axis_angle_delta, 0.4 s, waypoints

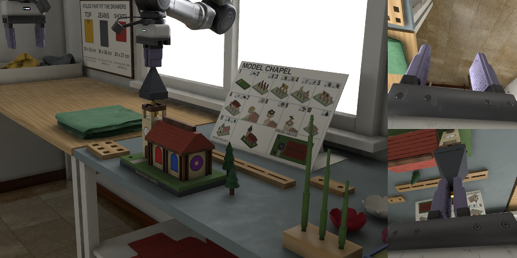R 115 -4 302, 1 1 -100, 100 -2 1, 8. L 260 291 358, 0 0 -100, 2 100 0, 62. Base. Camera -982 709 459, 76 -59 -26, -61 -79 1

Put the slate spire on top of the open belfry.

right position: -0.2 -0.1 -0.8; rotation: -0.28 0.26 -0.92 0.1; gripper: 0.0
left position: 0.0 0.0 0.0
